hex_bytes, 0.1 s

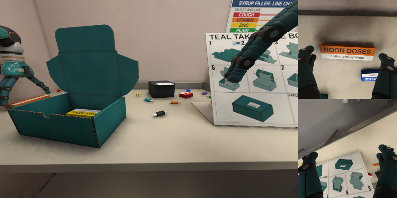R 209 14 129, 4 99 12, -92 -1 38, 126, tips 0 -83 141, 12 82 142, -12 81 142. L -534 133 421, 0 100 -1, 2 1 100, 126, tips 0 86 139, 12 -85 140, -12 -85 140. Base. Head 22 19. Camera 162, 0 32 95, 100 0 0

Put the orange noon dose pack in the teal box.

80080080080080080000080080080080080080080080080080180180C800800800000800800800800800800800800800800800800800800
